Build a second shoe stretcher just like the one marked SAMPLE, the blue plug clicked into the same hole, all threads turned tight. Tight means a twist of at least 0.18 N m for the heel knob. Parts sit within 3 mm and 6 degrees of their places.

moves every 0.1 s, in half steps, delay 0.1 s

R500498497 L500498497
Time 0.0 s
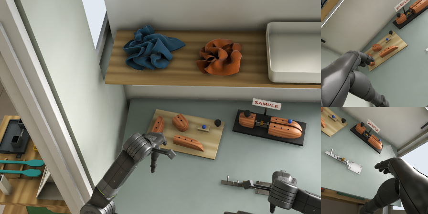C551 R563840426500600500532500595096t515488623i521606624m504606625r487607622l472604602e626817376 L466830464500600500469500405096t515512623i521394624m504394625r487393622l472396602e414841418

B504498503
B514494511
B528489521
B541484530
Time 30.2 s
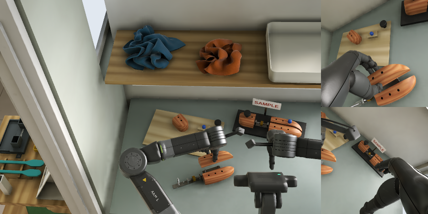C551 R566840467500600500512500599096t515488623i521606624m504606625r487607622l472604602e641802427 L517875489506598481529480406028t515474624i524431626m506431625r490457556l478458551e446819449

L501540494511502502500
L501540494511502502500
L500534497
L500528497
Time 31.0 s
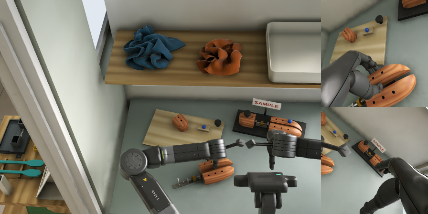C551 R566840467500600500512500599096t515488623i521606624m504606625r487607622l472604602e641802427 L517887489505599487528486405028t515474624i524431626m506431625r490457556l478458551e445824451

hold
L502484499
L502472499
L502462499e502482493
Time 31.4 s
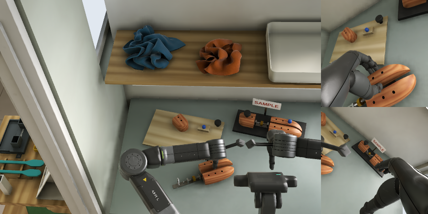C551 R566840467500600500512500599096t515488623i521606624m504606625r487607622l472604602e641802427 L517883489505599487528486405028t515474624i524431626m506431625r490457556l478458551e445823451

L500464497e500484493
L500476497t502472490i497517495m500515494e501486494
hold
hold
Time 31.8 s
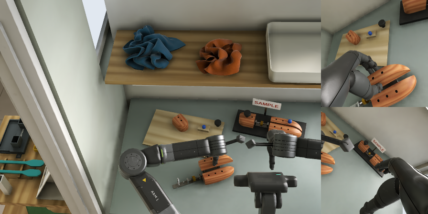C551 R566839467500600500512500599096t515488623i521606624m504606625r487607622l472604602e641802427 L517880489505599487528486405028t514474624i523431625m506431625r490457556l478458551e445821449

hold
hold
L500508500502500499500
L502520499503498498500
L500526497
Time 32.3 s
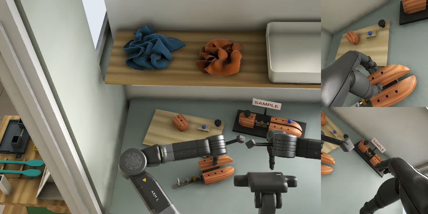C551 R566840467500600500512500599096t515488623i521606624m504606625r487607622l472604602e641802427 L517881489505599487528486405028t514474624i523431625m506431625r490457556l478458551e445822450

L500522497
L500518500
L500514500
hold
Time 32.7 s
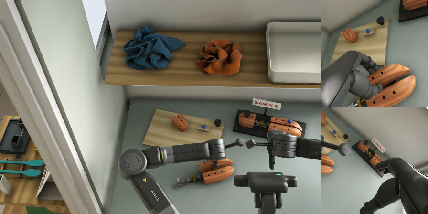C551 R566840467500600500512500599096t515488623i521606624m504606625r487607622l472604602e641802427 L517886489506599488528487405028t514474624i523431625m506431625r490457556l478458551e445824451

hold
L500498497
hold
hold
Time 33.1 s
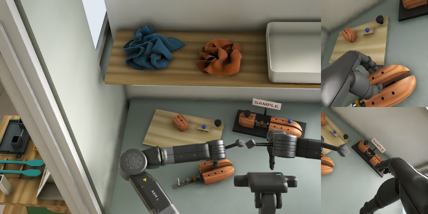C551 R566840467500600500512500599096t515488623i521606624m504606625r487607622l472604602e641802427 L517887489506599488529487405028t514474624i523432625m506431625r490457556l478458551e445824451

L502484499
L502470499
L502462499
L500466497
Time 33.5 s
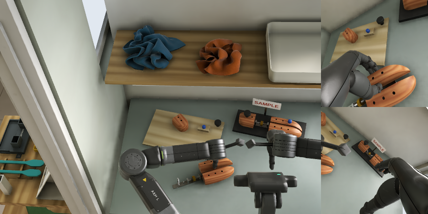C551 R566840467500600500512500599096t515488623i521606624m504606625r487607622l472604602e641802427 L517883489506599488529487405028t514474624i523432625m506431625r490457556l478458551e445823450

L500476497
hold
hold
hold
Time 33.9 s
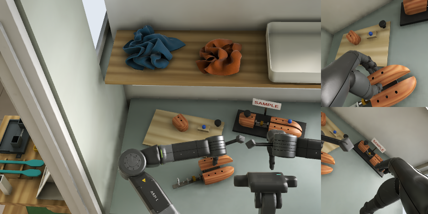C551 R566840467500600500512500599096t515488623i521606624m504606625r487607622l472604602e641802427 L517880489506599488529487405028t514474624i523432625m506431625r490457556l478458551e445822449

L500508497502500499500
L500520497503498498500
L498526497503498498500
L499522498e498504501
L500516497502500499500
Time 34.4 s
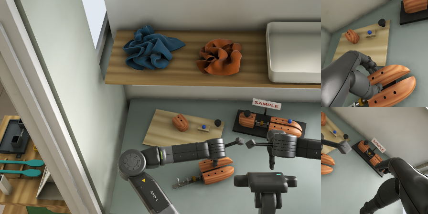C551 R566840467500600500512500599096t515488623i521606624m504606625r487607622l472604602e641803427 L516885489508599490529488405028t514474624i523432625m506431625r490457556l478458551e444824450

L503512498
L500506497
hold
hold
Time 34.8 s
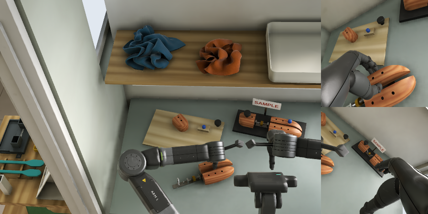C551 R566840467500600500512500599096t515488623i521606624m504606625r487607622l472604602e641803427 L517887489508599490529488405028t514474624i523432625m506431625r490457556l478458551e444824450

L502498499
hold
Lt502485497i499508498m500508498
L502494499t500499500i500501500m500501500
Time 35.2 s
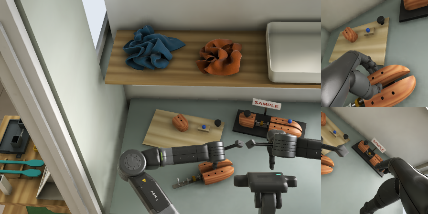C551 R566840467500600500512500599096t515488623i521606624m504606625r487607622l472604602e641803427 L517887489508599490529488405028t514474624i523432625m506431625r490457556l478458551e444824450

Lt500501500i500499500m500499500
L500492497t500501500i500498500m500498500
L500492497t500499500i500500499m500500499
L500492497t500500499i500499500m500499500
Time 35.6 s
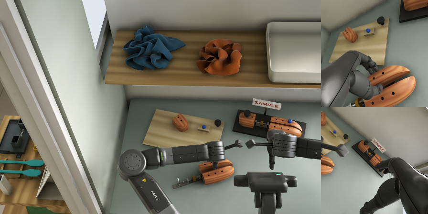C551 R566840467500600500512500599096t515488623i521606624m504606625r487607622l472604602e641803427 L517886489508599490529488405031t514476624i523430625m506429625r490457556l478458551e444824450

L500492500t500506499i500494500m500494500r500501501l500501501
L500490500t501506500m500495500r500501502
L500486497t501506500m500496500r500502506l501502505
L500480497t501503501i501498500r500501505l501501504
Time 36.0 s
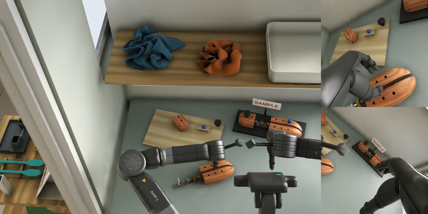C551 R566840467500600500512500599096t515488623i521606624m504606625r487607622l472604602e641803427 L517885489508599490529488405041t514481624i523425625m506425625r490458557l478459552e444823450

L500474497r500501503
L502468499r500500502l500500502
L500474497r500500502
Lr500500502l500500502
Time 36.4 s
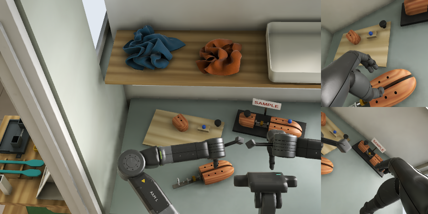C551 R566840467500600500512500599096t515488623i521606624m504606625r487607622l472604602e641803427 L517880489508599490529488405045t515483625i524424625m506424625r490459562l478460556e444821449

Lt500499500r500500502l500500502
Lr500500502
hold
L500496500500502500500t500503500i500497500m500497500r500501501l501500501
L492496516501512502500t500508500i500492500m500491500r500501501
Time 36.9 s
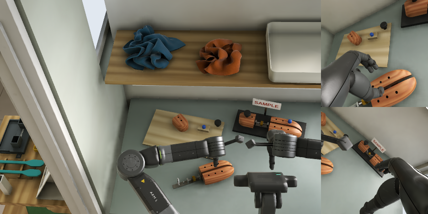C551 R566840467500600500512500599096t515488623i521606624m504606625r487607622l472604602e641803427 L517879489508599490529488405044t515483625i524423625m506424625r490459565l478461559e444821449

L482496536501524502500t500512500i500489500m500488500
L468498561504540502500
L458496578506554501500m500496500e459528478
L450494594506562501500
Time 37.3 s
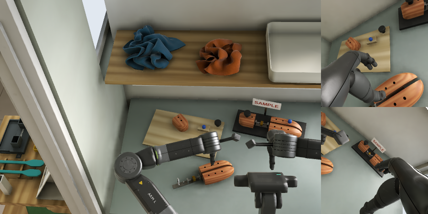C551 R566840467500600500512500599096t515488623i521606624m504606625r487607622l472604602e641803427 L511879500504599490505490401068t515495625i524412625m506412625r490460566l479461559e438826446

L448492595508564501500
L446496599508566501500
L446496599509566498500
L449494600509566498500
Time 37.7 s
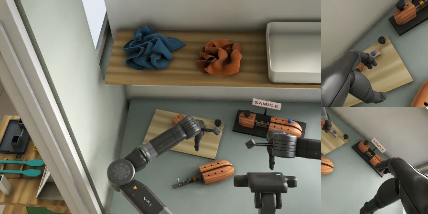C551 R566840467501600500512500599096t515488623i521606624m504606625r487607622l472604602e641802427 L502878517500600493467493406068t515495625i524412625m506412625r490460566l479461559e434832445

L450494597509566498500
L452494590509562498500
L454494586508558497500
L465494568506546498500
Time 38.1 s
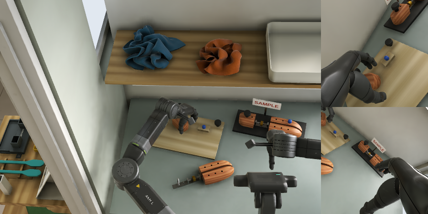C551 R566840467501600500512500599096t515488623i521606624m504606625r487607622l472604602e641802427 L490877538499600498428498431068t515495625i524412625m506412625r490460566l479461559e442839453

L472494550506536498500
L485496526504520499500
hold
hold
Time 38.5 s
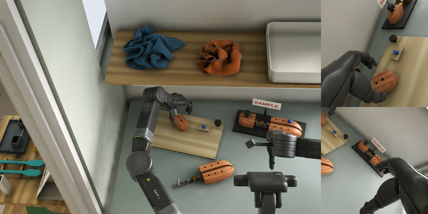C551 R566840467501600500512500599096t515488623i521606624m504606625r487607622l472604602e641802427 L487877545501600500417500444068t515495625i524412625m506412625r490460566l479461559e451841459

hold
hold
L502512499
L500528500
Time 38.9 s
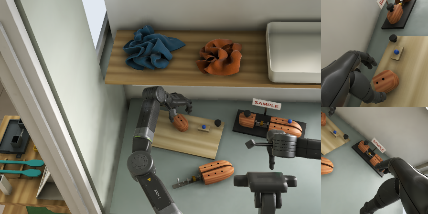C551 R566840467501600500512500599096t515488623i521606624m504606625r487607622l472604602e641802427 L486877545500600500417500444068t515495625i524412625m506412625r490460566l479461559e451841459

L499540498e497514502
L500538497t500498500i500503500m500503500
L500532497t500492500i500509500m500508500
L502524496t500489500i500512500m500512500
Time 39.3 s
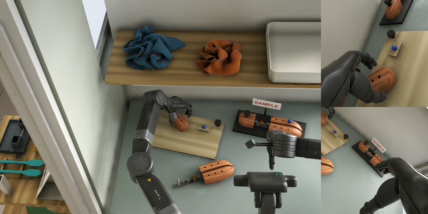C551 R566840467501600500512500599096t515488623i521606624m504606625r487607622l472604602e641803427 L486885545500600500417500444065t515494625i524414625m506413625r490460566l479461559e449844459

L502514496t500489500i500512500m500512500
Lt500490500i500505500m500506500
Lt500498500i500501500m500501500
Lt501490499i499504499m500503499r500500498l500500498
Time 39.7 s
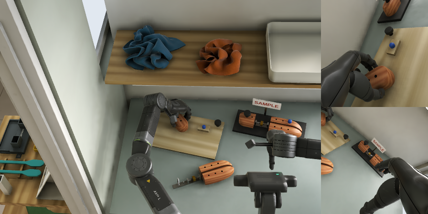C551 R566840467501600500512500599096t515488623i521606624m504606625r487607622l472604602e641803427 L486888545500600500417500444047t515485625i524423625m506423625r490460564l479461558e449845459

Lt501483497i499509499m500508498r500500497
Lt502481496i499510498m500509497r500500497l500500497
Lt502479496i499512498m500511497r500500497
Li499512498r500500497l501499498
Lr500500497l501499498
Lr500500497l500499498
hold
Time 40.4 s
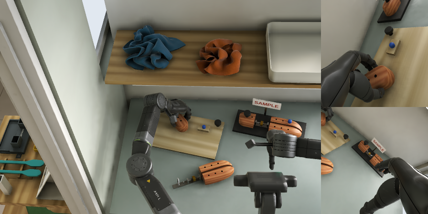C551 R566840467501600500512500599096t515488623i521606624m504606625r487607622l472604602e641803427 L486888545500600500417500444047t515485624i524424625m506424625r490460559l479459554e449845459

Lr500499497l500500498
hold
L500488497l500499498
L500470497
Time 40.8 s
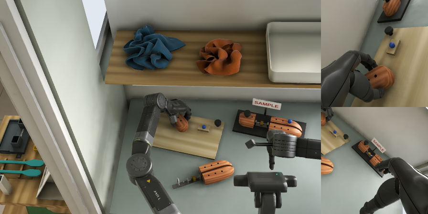C551 R566840467501600500512500599096t515488623i521606624m504606625r487607622l472604602e641803427 L486887545500600500417500444047t515486624i524424625m506424625r490459557l478459552e449845459

L501446492500506500500r499499499l500499499
L502426479500514500500
L502426459500528500500
L498440437500542500500r500498499
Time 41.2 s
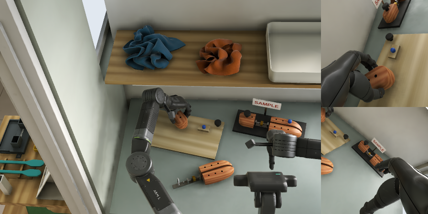C551 R566839467501600500512500599096t515488623i521606624m504606625r487607622l472604602e641802427 L486876542500600500412500452047t515486624i524424625m506424625r490458556l478458551e449840458

L498464420500554500500e475490486
L496482414500562500500e473496483
L498492410500564500500e473502483
L498498410500564500500e475508486
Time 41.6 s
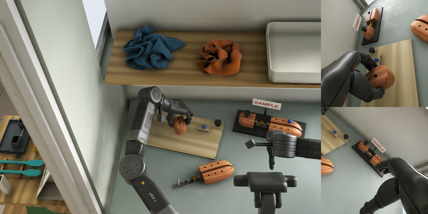C551 R566840467501600500512500599096t515488623i521606624m504606625r487607622l472604602e641803427 L485872526500600501401500489047t515486624i524424625m507424625r490457555l478458551e442839454

L497498408497564500500e477510482
L497500408497564500500e479510485
L498498410497564500500e482508486
L498498410498564501500e482506486
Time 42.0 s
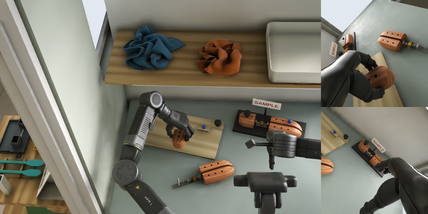C551 R566840467501600500512500599096t515488623i521606624m504606625r487607622l472604602e641803427 L485872508500600501405500532047t515486624i524424625m507424625r490457555l478458551e437841450

L498498410498564501500e483506487
L498500407497564500500e483508487
L498498407499566498500e483504483
L498496410499566498500
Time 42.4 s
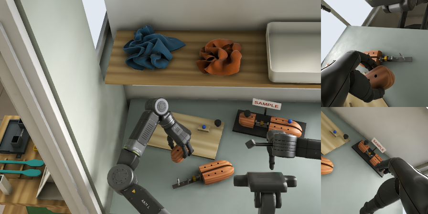C551 R566839467500600500512500599096t515488623i521606624m504606625r487607622l472604602e641802427 L484872491500600500428500569047t515486624i524424625m507424625r490457555l478458551e433842446

L498498410498564501500
L499502414497560500500e486502488
L499500428497550500500e488488487
L499498444497540500500e489478486
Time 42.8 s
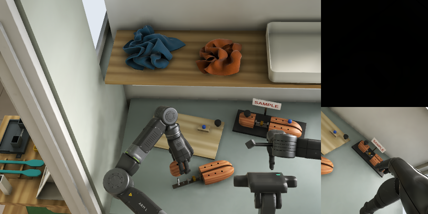C551 R566840467501600500512500599096t515488623i521606624m504606625r487607622l472604602e641803427 L483872475501600500461500592047t515486624i524424625m507424625r490457555l478458551e430842443

L500496466498524501500e496480491
L501498482e502488499
hold
hold
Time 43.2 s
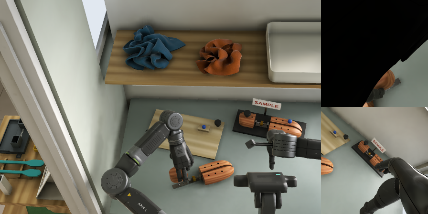C551 R566839467501600500512500599096t515488623i521606624m504606625r487607622l472604602e641802427 L483872471500600499471501596047t515486624i524424625m507424625r490457555l478458551e429838442

hold
L500506500500498500500
L501516502498496501500
L500524500
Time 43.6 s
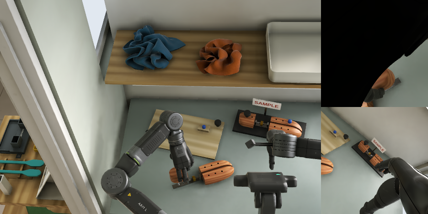C551 R566840467501600500512500599096t515488623i521606624m504606625r487607622l472604602e641803427 L483873471500600499469501595047t515486624i524424625m507424625r490457555l478458551e429839442

L502524499
L502528499
L502536499
L500544497
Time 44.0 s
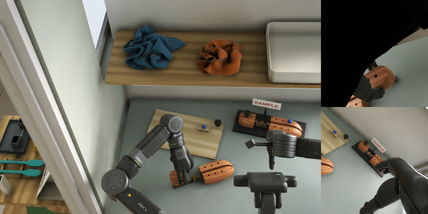C551 R566840467501600500512500599096t515488623i521606624m504606625r487607622l472604602e641803427 L483880471500600498469502595047t515486624i524424625m507424625r490457555l478458551e429842442

L500546497
L502540499
L503528498
L503514498
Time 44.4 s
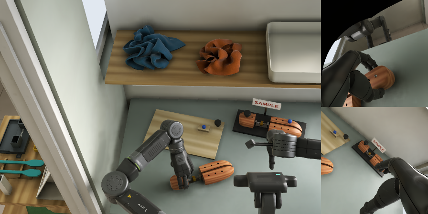C551 R566840467501600500512500599096t515488623i521606624m504606625r487607622l472604602e641803427 L483889471500600498469502595047t515486624i524424625m507424625r490457555l478458551e428845442

hold
L500498497
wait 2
Lt500489499i500506499m500505499
Lt501500500i500501500m500501500
Lt500501500i500499500m500499500
Lt500501500i500498500m500498500
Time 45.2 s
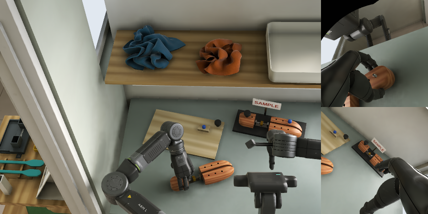C551 R566840467501600500512500599096t515488623i521606624m504606625r487607622l472604602e641803427 L483889471500600498469501595049t516487624i524424625m507423625r490457555l478458551e428846441

Lt500501500i500497500m500498500
Lt500502500i500497500m500497500
L502496499t500504500i500495500m500495500r500502504l501502502
Lt500502500l500501503
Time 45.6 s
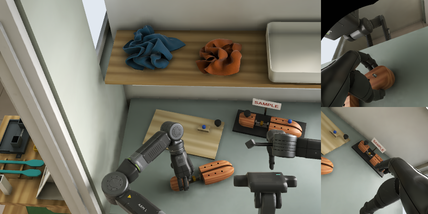C551 R566840467501600500512500599096t515488623i521606624m504606625r487607622l472604602e641803427 L483889471500600498469502595056t515490624i524419625m507419625r490457556l478459552e428846441

Lr500502507l500502506
Ll500500504
Lr500500504l500500502
Lr500500502l500500502
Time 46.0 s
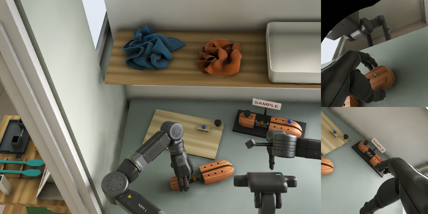C551 R566840467501600500512500599096t515488623i521606624m504606625r487607622l472604602e641803427 L483889471500600498469502595059t515491624i524417625m507417625r490459563l478460557e428846441

Lr500500502
Lr500500502
Ll501500501
L502496499
L502486499e499490498
L500468497l500501501e504480502
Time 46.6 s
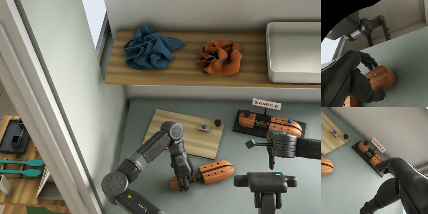C551 R566840467501600500512500599096t515488623i521606624m504606625r487607622l472604602e641803427 L483888471500600498469502595059t515491624i524417625m507417625r490459566l479460559e428845441

L509454508500492500500t500495500i500505500m500505500e506482505
L520448527503480500500e516484515
L536460553501464502500t499495500i500505500m500505500e527488527
L549476573500450500500t499496500i500503500m500503500e538484534
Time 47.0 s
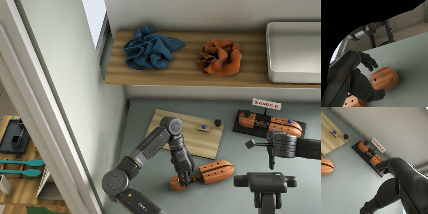C551 R566840467501600500512500599096t515488623i521606624m504606625r487607622l472604602e641803427 L485880475500600499461501592051t516487624i524421625m507421625r490459566l478461560e431841444

L557492585500442500500t500497500i499502500m500501500l501500499
L559498591502438499500t501491499i499505499m500504499r500500498l501499498
L558500589503438500500t500499500i500501500m500501500r500501500l501500500
L558498589503438500500r500500501l500500501
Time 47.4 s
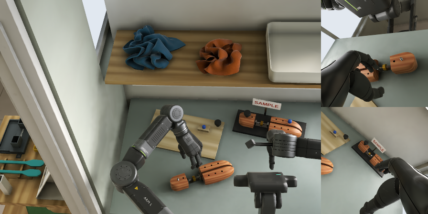C551 R566840467501600500512500599096t515488623i521606624m504606625r487607622l472604602e641802427 L496879492501600498429501570040t515480624i523426625m507425624r490459565l479461559e439840451

L560496588503438500500r500500501e545488531
L561496589503438500500t500501500i500499500
L559496591503436500500
L559500591503436500500
